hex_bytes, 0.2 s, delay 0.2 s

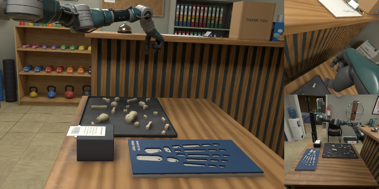R 55 144 1421, -12 98 16, 81 0 59, 20, tips 15 22 124, 15 72 125, 6 43 74, -10 40 66, -21 39 60. Base. Camera 413, 1 26 97, 100 -6 0

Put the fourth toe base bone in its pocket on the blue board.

7DB7FD8D1800800800CA1800800800800800800800800800800800800800800800800800800
